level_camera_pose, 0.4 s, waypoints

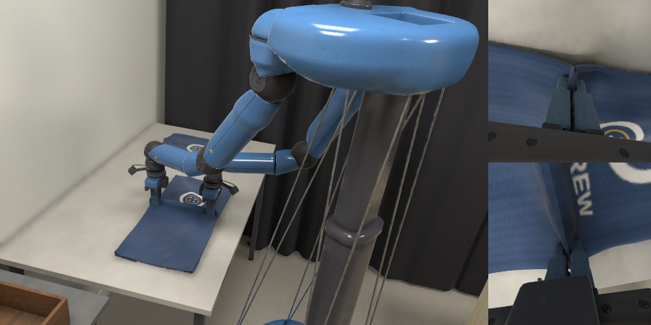R -35 893 1324, 2 100 7, 21 -7 98, 8. L -252 894 1370, 1 100 7, 21 -7 98, 7. Base. Camera 945, 5 45 89, 99 -10 0
R491723581502600507521493598008 L437724593501600507521493598007 B500500500

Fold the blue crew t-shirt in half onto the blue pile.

R493713587503599516520483596006 L438713599503599516520483597006
